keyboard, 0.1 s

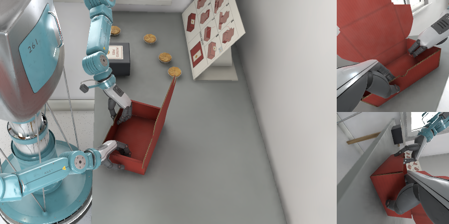R -28 1142 649, 62 78 -7, 29 -15 95, 18, tips 14 34 123, 21 68 125, 4 67 126. L -58 1129 814, -7 96 -26, -96 1 29, 0, tips 15 -39 124, 21 -51 125, 5 -52 123. Base. Camera 1956, 9 79 61, 99 -11 0

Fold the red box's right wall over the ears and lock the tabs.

R> x15
